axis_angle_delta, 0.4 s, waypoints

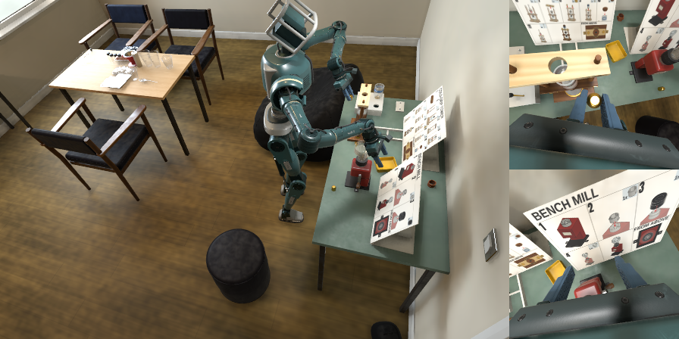R 488 -405 1023, 46 -18 -87, -37 -93 0, 74. L 372 39 1045, 45 -29 -84, -54 -84 0, 24. Base. Camera 149 -1460 2224, -17 63 -76, 99 11 -13

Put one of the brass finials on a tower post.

right position: 0.0 0.0 0.0
left position: 6.6 8.2 3.8; rotation: -0.01 0.02 1.00 10.4; gripper: 0.1
